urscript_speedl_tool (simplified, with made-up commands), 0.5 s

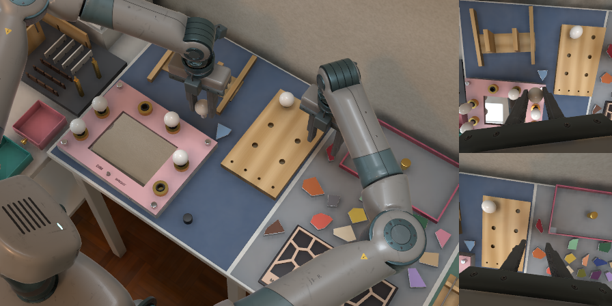R 198 1338 738, 0 100 0, 81 0 -59, 52. L -82 1306 815, 0 100 0, 92 0 -39, 37. Base. Camera 2226, -1 88 47, 100 2 0

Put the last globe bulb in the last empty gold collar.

right: speedl(in_tool([0.099, -0.184, 0.008, 0.00, 0.00, 0.00]), a=5)
right: rq_move(151)
left: speedl(in_tool([0.003, -0.236, 0.011, 0.00, 0.00, -0.19]), a=5)
left: rq_move(189)
set_base([0.000, 0.000, 0.000])
